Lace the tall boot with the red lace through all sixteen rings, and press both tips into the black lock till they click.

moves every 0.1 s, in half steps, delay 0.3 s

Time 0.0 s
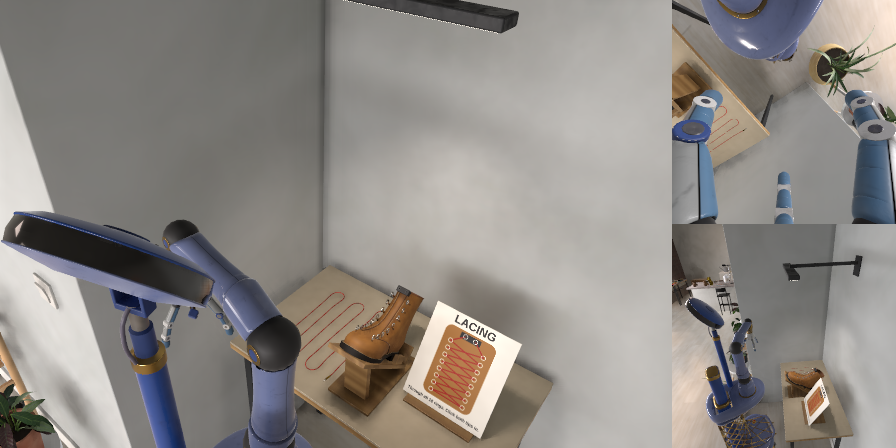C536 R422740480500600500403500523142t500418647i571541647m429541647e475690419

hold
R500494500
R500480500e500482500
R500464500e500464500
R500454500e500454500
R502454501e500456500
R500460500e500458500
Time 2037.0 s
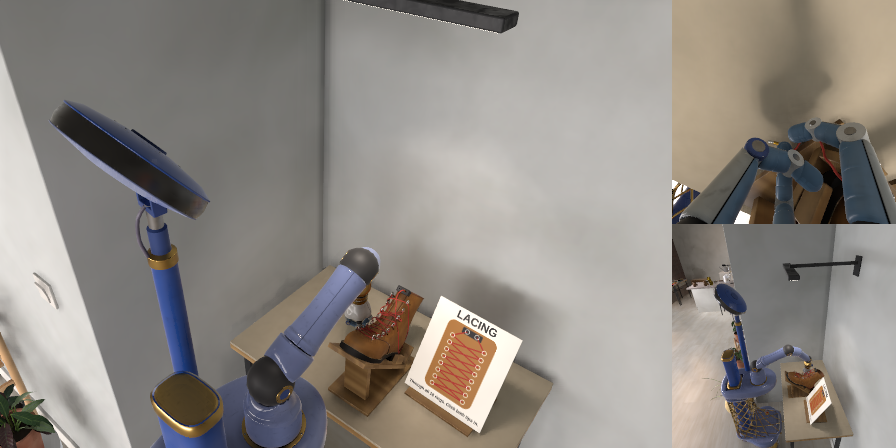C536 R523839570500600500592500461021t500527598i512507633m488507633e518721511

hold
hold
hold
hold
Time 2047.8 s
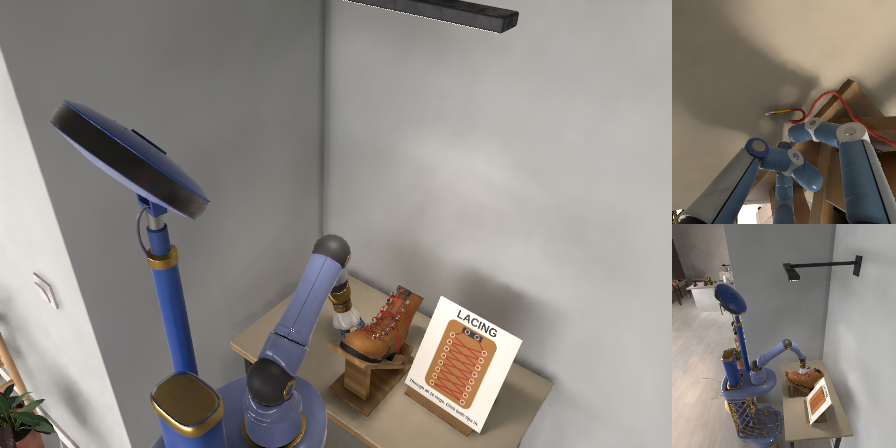C536 R522843561526595483579469448021t500527598i512507633m488507633e501720522

R501500503500494504500
R502504505503486508500t500500498
R505508509505480513500t500499499
R506510511506474516500
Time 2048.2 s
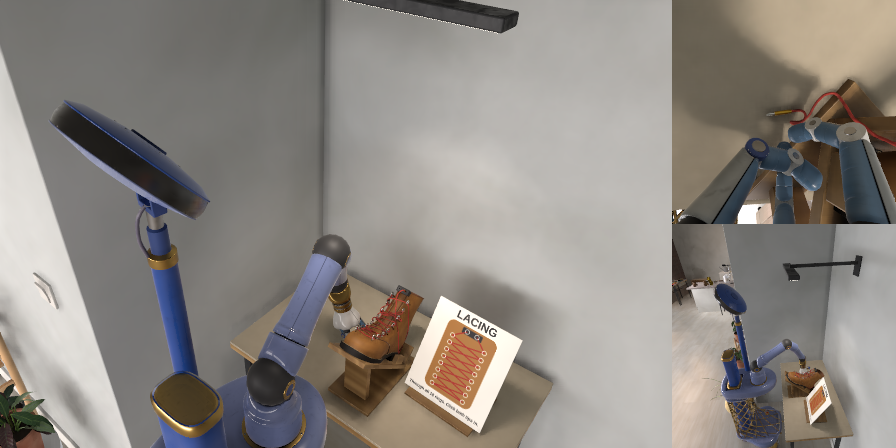C536 R521843561526595483580469448021t500527599i512507633m488507633e502720522

R508510512506474516500t500499499
R506510511509474515500
R504510511507476514500t500501500
R505508509505480513500t500501501
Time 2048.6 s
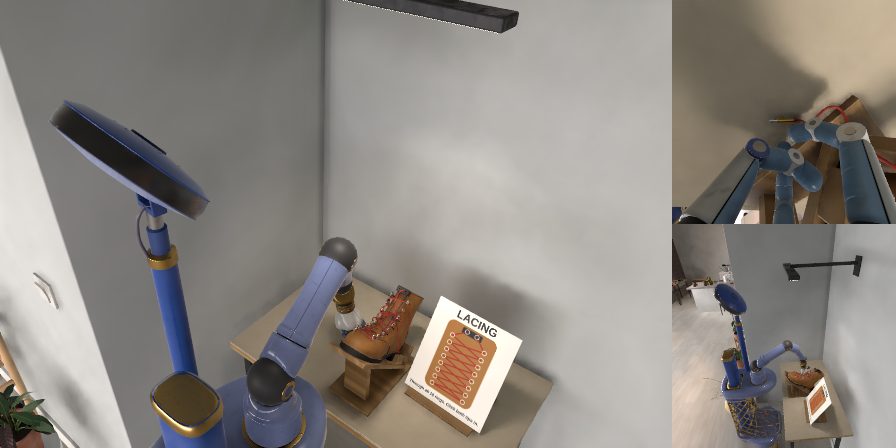C536 R522845563519598490590479461020t500527598i512507633m488507633e508721518

R504504506505486509500t500501502
Rt500500502
hold
Rt500499499
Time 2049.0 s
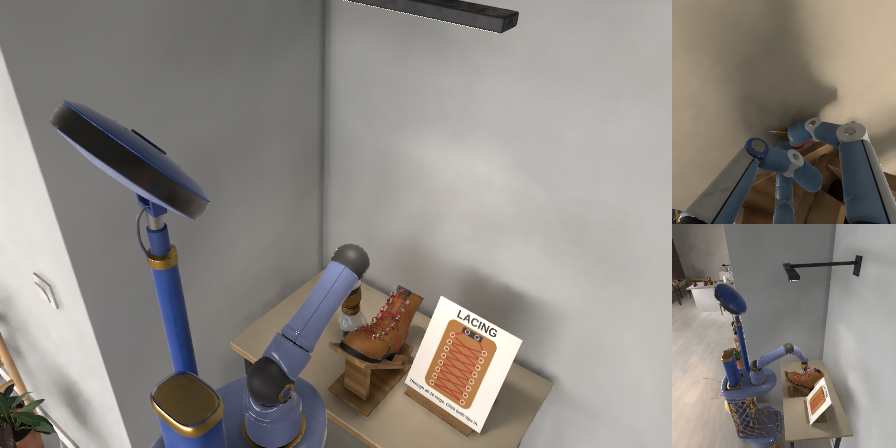C536 R523847565511599497596489476021t500527598i512507633m488507633e514723515

hold
hold
R500500500t500500499
hold
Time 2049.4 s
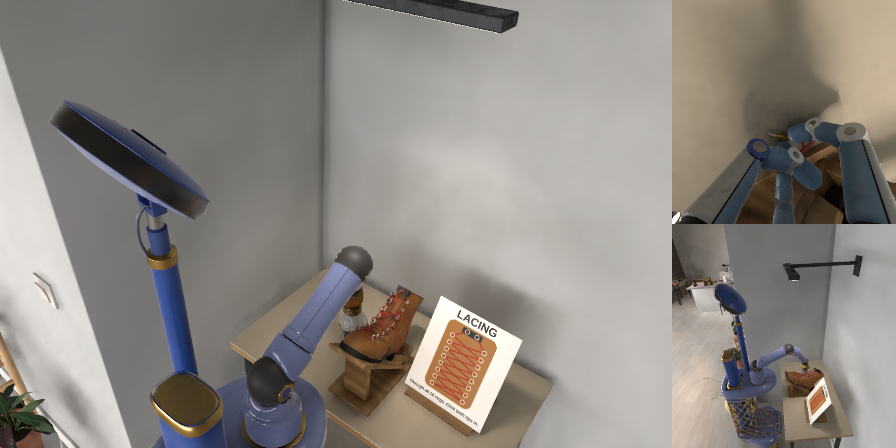C536 R523847565510599498597489477020t500527598i512507633m488507633e515723515

R499500497
R494502493t500500501
R492504490t500501502
R493506492
R497508497t500501502
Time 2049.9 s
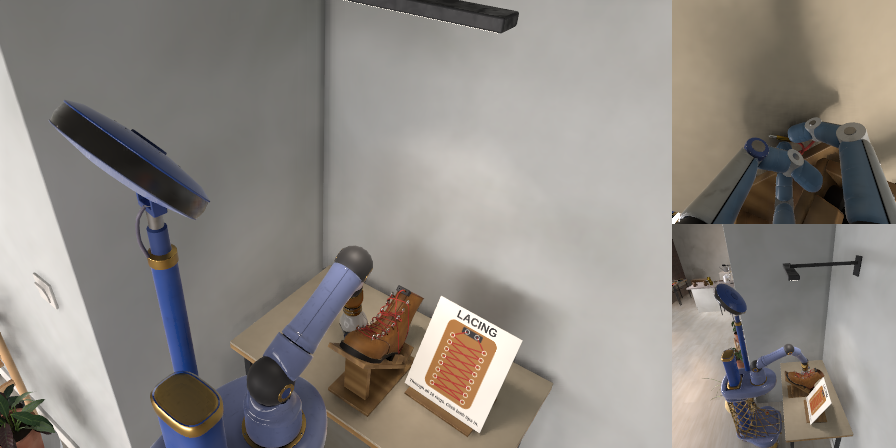C536 R523847565510599498597489477020t500527598i512507633m488507633e515723515

hold
Rt500499499
Rt500499499
hold
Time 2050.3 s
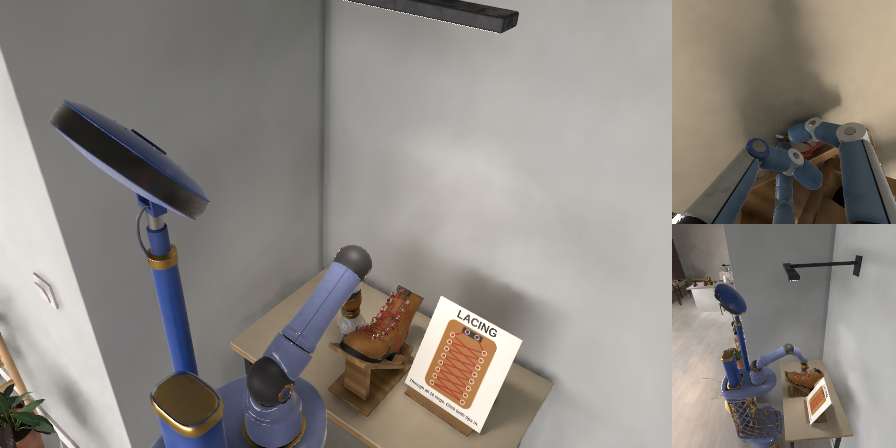C536 R522849564510599498597489477021t500528600i512507633m488507633e514723515

Rt500500498
Rt500500499
R500502500
R500504500t500500501
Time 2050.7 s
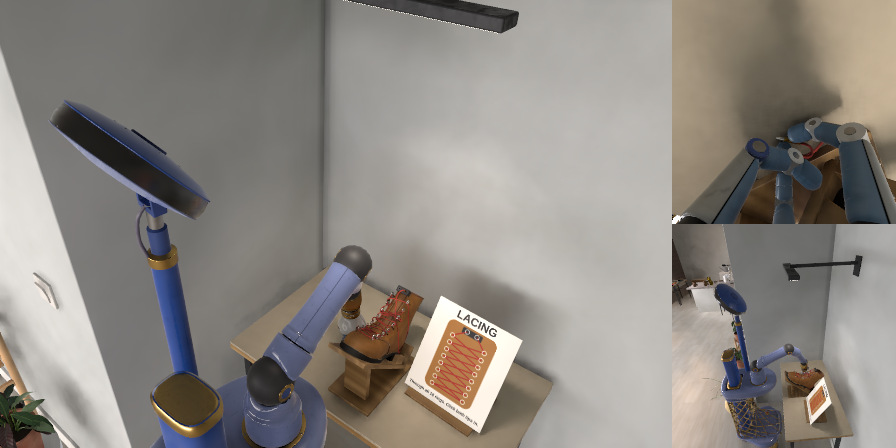C536 R522849564510599498597489477020t500527599i512507632m488507633e514723515

R500500500
Rt500501502
hold
Rt500500498
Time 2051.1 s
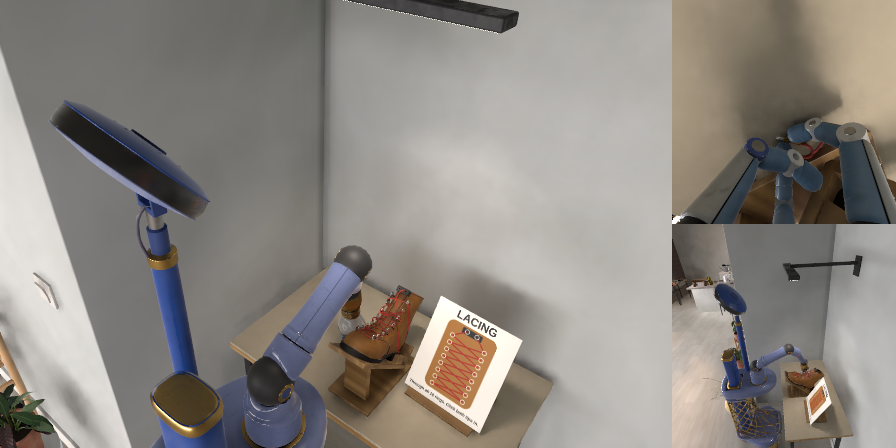C536 R522849564510599498597489477020t500527599i512507632m488507632e514723515

Rt500499499
hold
Rt500499499
Rt500500499
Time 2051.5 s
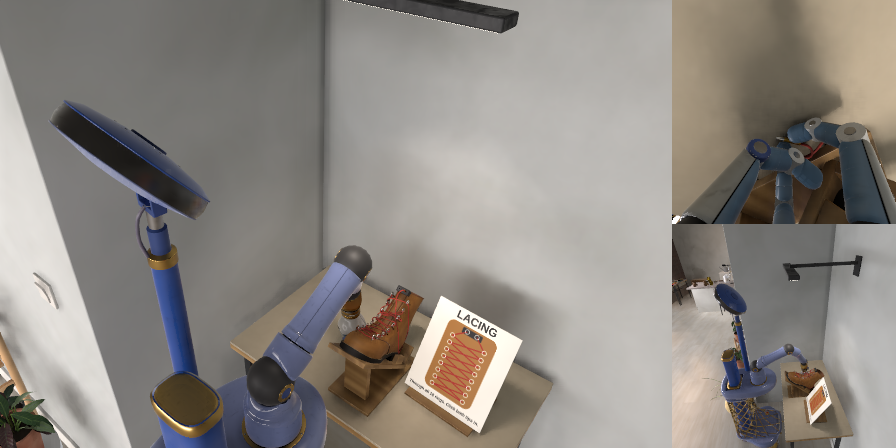C536 R522849564510599498597489477021t500528599i512507632m488507632e514723515

hold
Rt500500501
hold
R503498499t500501502
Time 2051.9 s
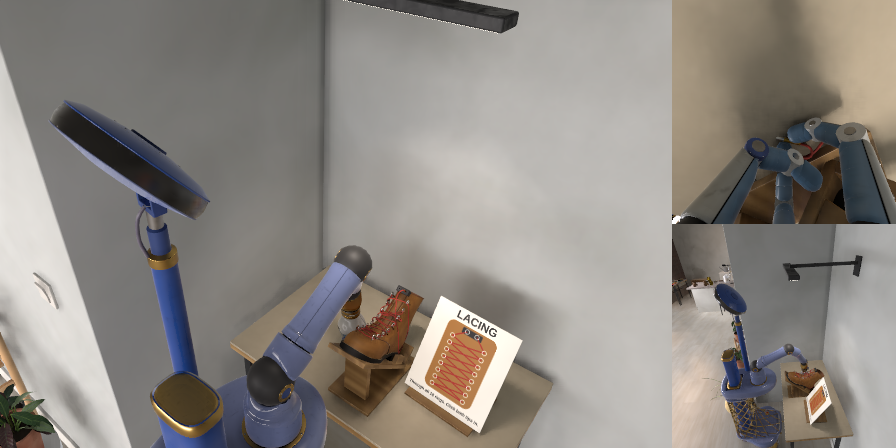C536 R522849564510599498597489477020t500527598i512507632m488507632e514723515

R505498498
Rt500500498
R503500499t500499499
Rt500499499
Rt500499499
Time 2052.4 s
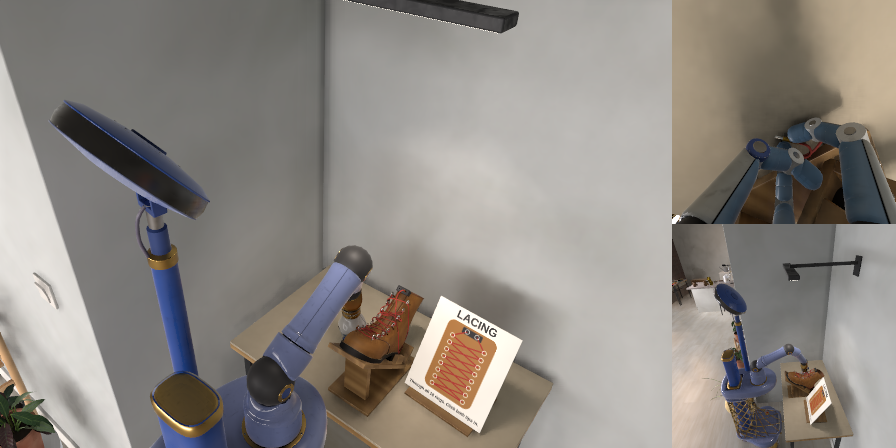C536 R523849564510599498597489477021t500528599i512507632m488507633e515723515

Rt500500499
Rt500501500i496498501m503498501
Rt500501501i496498500m504497500
Rt500501501i496498499m504497499
Rt500500502i495498498m505497498
Ri495497498m505497498
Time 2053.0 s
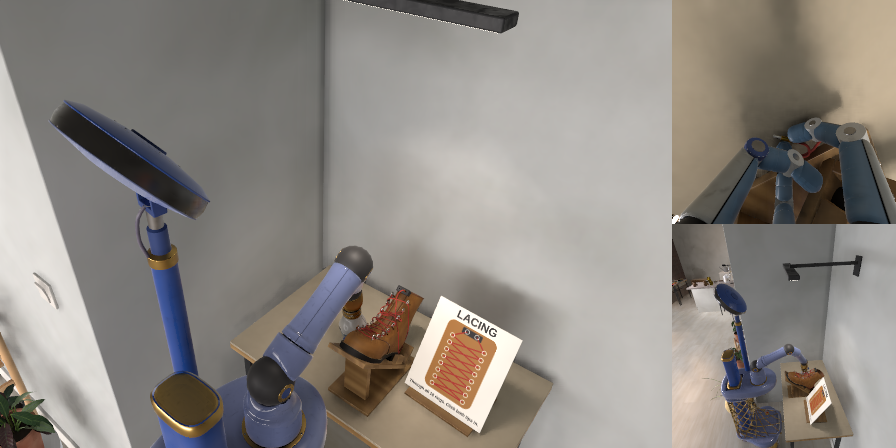C536 R523849564510599498597489477019t500527598i511506633m489506633e515723515

Rt500499499m505498498
Rt500499499
Ri495499498
Rt500500499
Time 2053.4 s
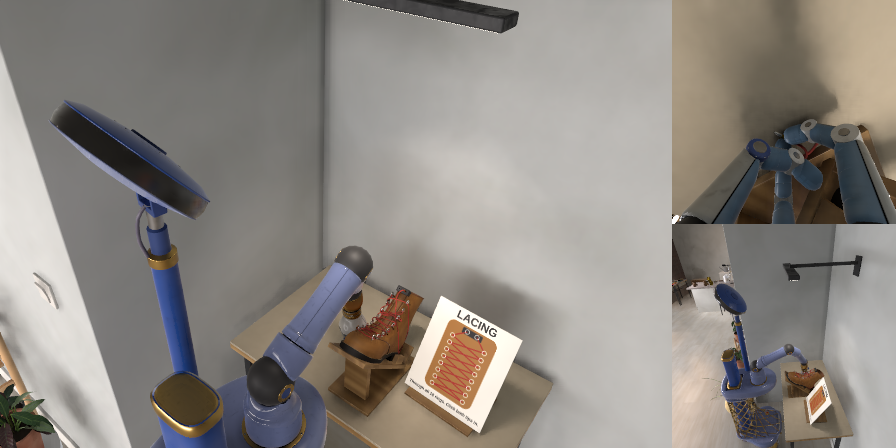C536 R523849564510599498597489477014t500527600i508504633m492503633e515723515

hold
Rm505500497
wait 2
R500496500
R497494503500504500500
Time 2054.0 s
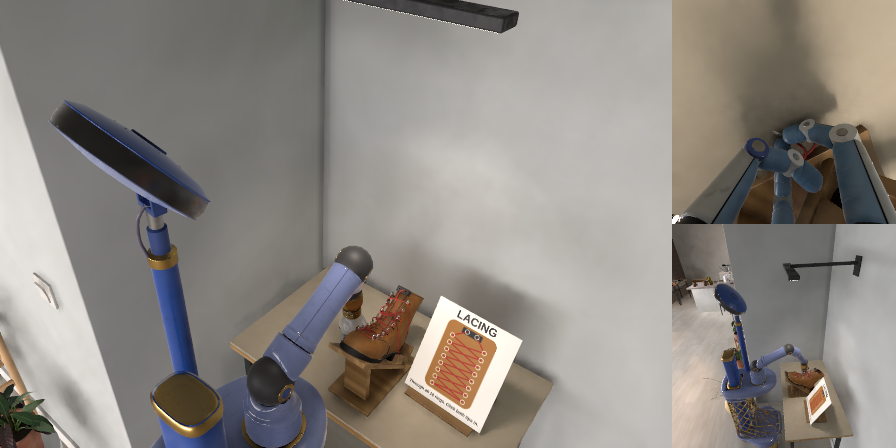C536 R523849564510599498597489477013t500527597i508503633m492503633e515723515

R491494509501512503500
R486498516502520505500
R485500519502526505500
R484500521502528505500
